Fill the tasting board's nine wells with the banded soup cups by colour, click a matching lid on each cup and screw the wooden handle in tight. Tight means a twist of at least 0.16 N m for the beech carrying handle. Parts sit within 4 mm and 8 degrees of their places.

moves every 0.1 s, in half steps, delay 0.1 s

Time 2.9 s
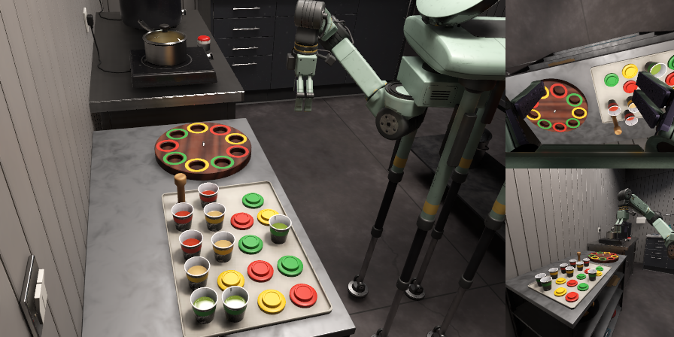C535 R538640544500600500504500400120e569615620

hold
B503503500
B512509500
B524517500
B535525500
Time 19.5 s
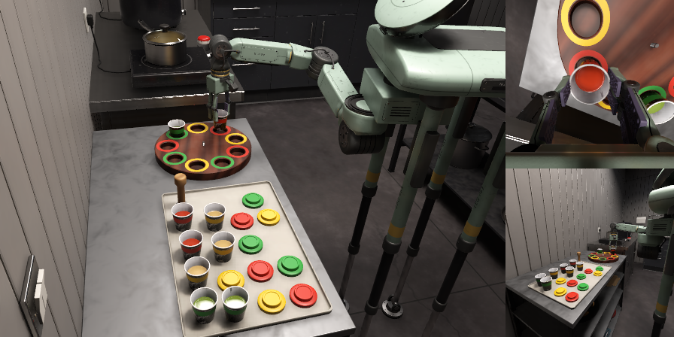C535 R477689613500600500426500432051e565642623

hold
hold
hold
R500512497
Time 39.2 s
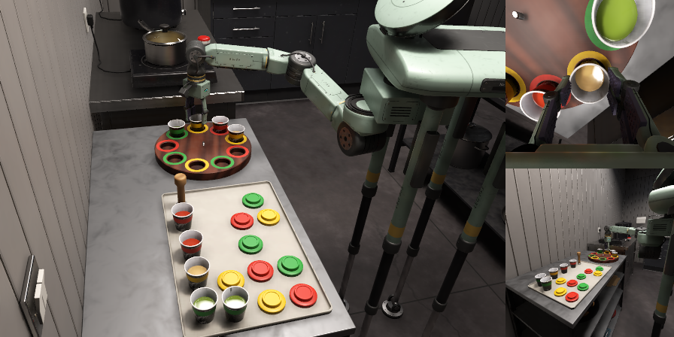C535 R456696615500600500416500554050e546644616

hold
hold
hold
hold
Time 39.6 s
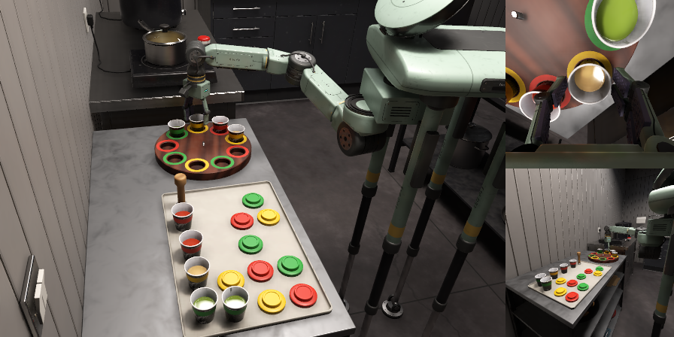C535 R456696615500600500416500554069e546644616

R500492500
R500480500
R500468492
R499462479
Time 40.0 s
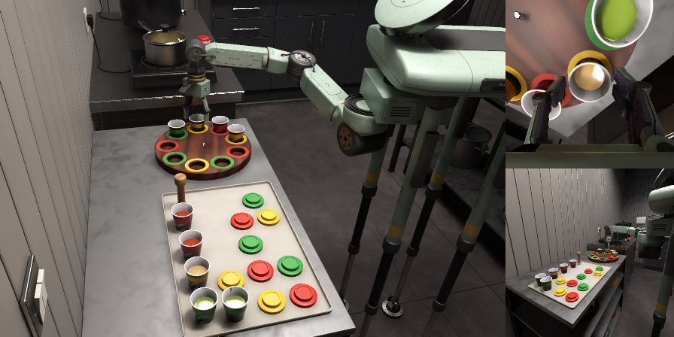C535 R456694615500600500416500554069e546643616

R501462455
R504468425
R503474404
R502478394
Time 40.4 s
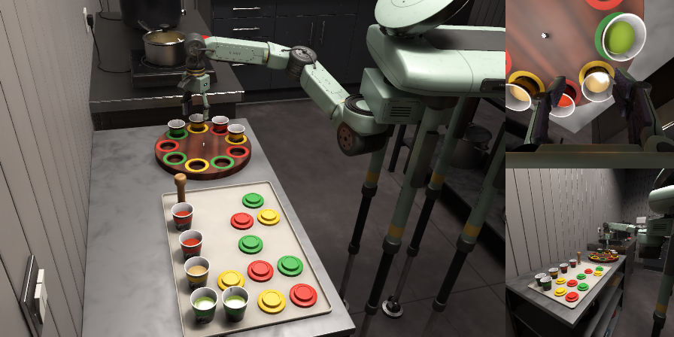C535 R456686605500600500416500554069e545639615

R502484394
R502484394
R503484393
R505484394
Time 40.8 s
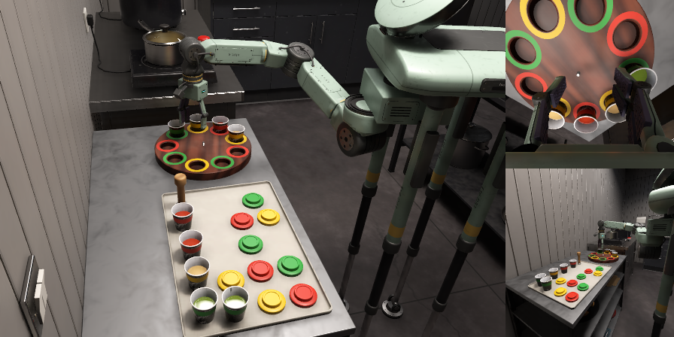C535 R456682582500600500416500554069e541635611

R503484393
R503484395
R503484393
R502482391500500500500
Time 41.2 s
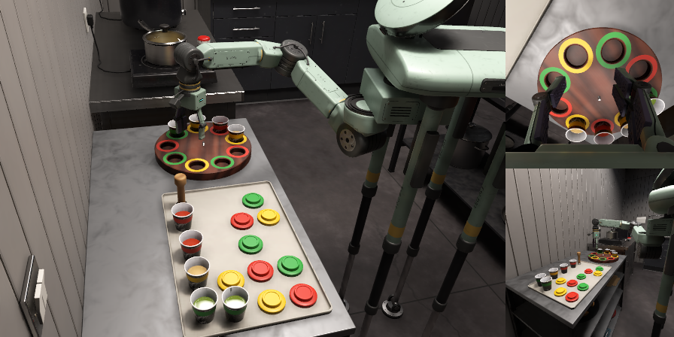C535 R457678558500600500416500554069e534631604

R503482393
R502484394
R502484391
R503484393
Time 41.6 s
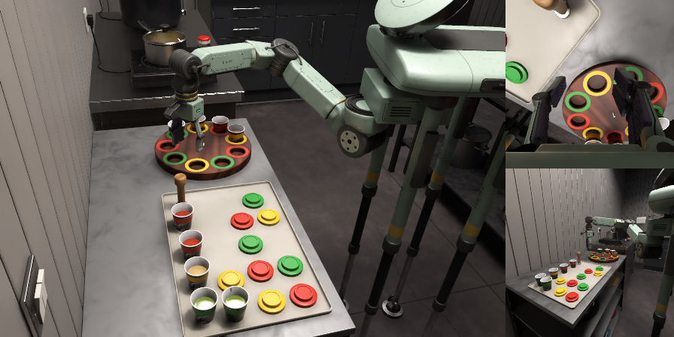C535 R458675535500600501416500554069e525627593

R503484395e458498438
R503484395e452512435
R502490394e457510431
R503498395
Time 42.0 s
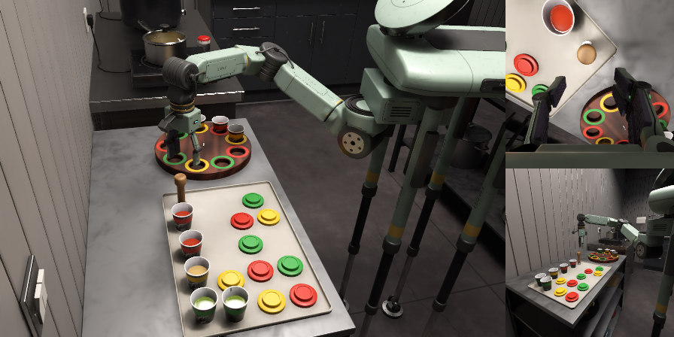C535 R458671511500600500416500554069e515627579

R504518405
R502544421
R499568449
R499584473
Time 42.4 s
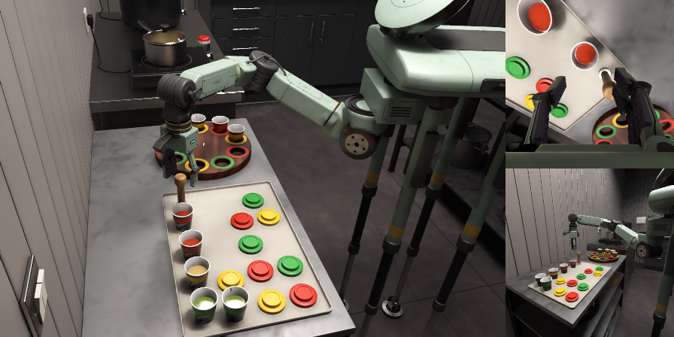C535 R459675490500600501416500554069e508628565

R500576492
R501550499
R500528500
hold
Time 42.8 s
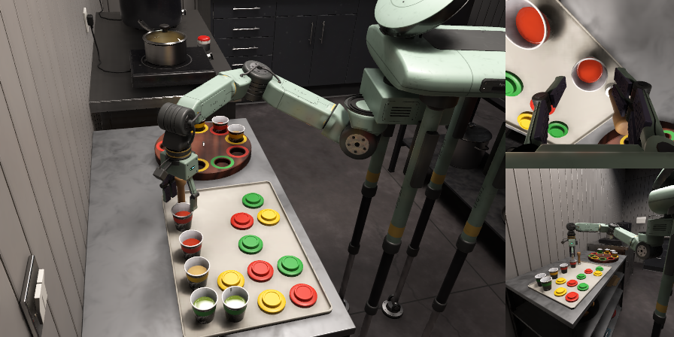C535 R459690487500600500416500554069e505635564

hold
hold
hold
R501512501
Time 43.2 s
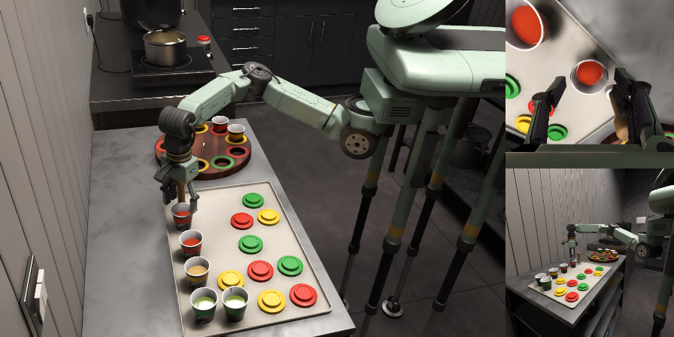C535 R459692487500600500416500554069e505636564

R501526501
R500532500
R500528500
R500516500
